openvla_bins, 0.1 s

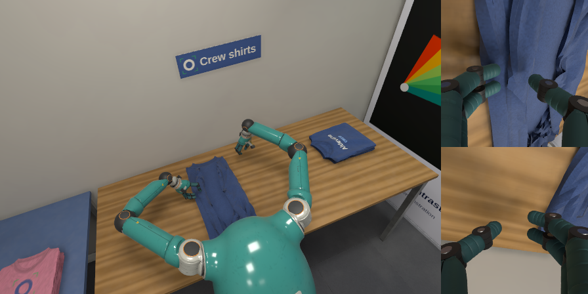R 140 18 1527, -5 59 81, -79 47 -39, 30, tips 0 -24 145, 12 24 147, -12 23 146. L -140 267 1416, 62 43 65, 71 -66 -23, 33, tips 0 26 146, 12 -25 146, -12 -24 147. Base. Camera 1185, -11 -73 -67

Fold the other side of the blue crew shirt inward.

128 128 128 128 128 128 61 128 128 128 128 128 128 128 128 128 130 129 129 128 129 127 66 128 128 128 128 128 128 128 128 128 128 128 128
